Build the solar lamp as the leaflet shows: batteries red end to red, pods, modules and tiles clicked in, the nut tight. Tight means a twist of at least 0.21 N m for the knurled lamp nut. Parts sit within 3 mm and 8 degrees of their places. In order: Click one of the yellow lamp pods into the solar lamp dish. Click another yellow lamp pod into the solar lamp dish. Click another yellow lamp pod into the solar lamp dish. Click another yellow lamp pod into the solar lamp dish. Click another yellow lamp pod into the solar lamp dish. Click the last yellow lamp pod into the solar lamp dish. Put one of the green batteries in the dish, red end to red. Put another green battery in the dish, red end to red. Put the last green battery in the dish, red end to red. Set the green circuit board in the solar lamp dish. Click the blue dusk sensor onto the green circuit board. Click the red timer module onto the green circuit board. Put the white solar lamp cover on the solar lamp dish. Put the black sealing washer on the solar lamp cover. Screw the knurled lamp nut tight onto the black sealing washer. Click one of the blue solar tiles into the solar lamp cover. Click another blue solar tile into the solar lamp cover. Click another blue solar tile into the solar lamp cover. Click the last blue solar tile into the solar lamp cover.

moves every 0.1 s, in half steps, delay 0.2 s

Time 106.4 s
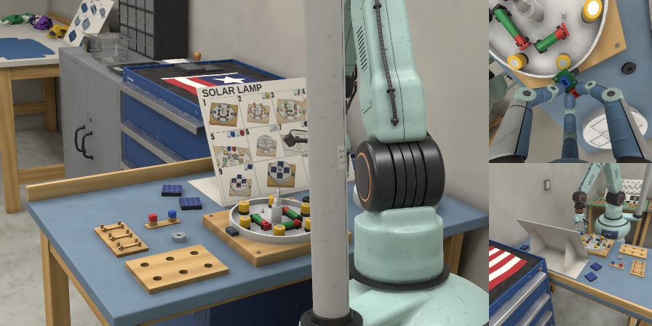C520 R550643602500600500547500588013t500482645i516508645m493503645e554515546

R404492491
R413510487
R441530482
R469542482
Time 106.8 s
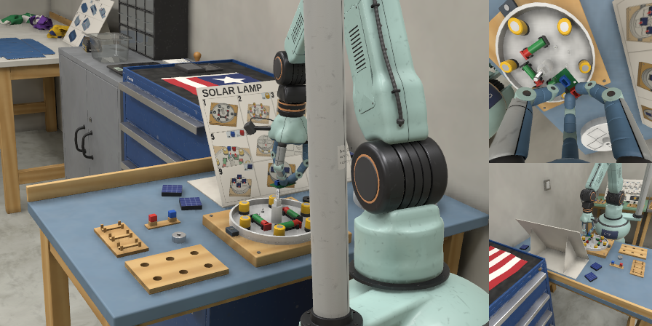C520 R528638601501600500547499588013t500482645i516508645m493503645e548514543

R490540485
R501528491
R502514497
hold
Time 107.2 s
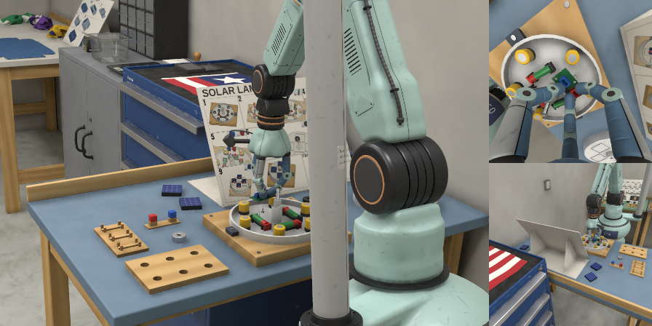C520 R520645597500600500547500588013t500482645i516508645m493503645e543517546

hold
hold
R502502501500504500500
R503506502500510500500
